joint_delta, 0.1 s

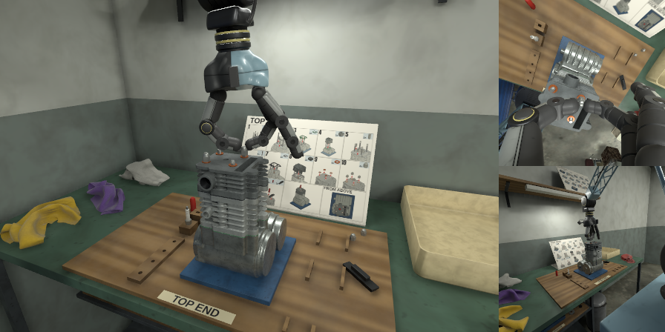R joints 27 17 17 105 -10 56 58, 656 -148 286, 5 -7 -100, 45 -89 9, 6, tips 0 -16 158, 30 95 177, 0 13 160, -30 97 176. Torso joints 456. Base. Camera 204 -407 442, 82 45 -35, 48 -88 -1

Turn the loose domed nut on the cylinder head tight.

R462506461489503520710494t500506496i500500500m500490495r500499501 B500500500
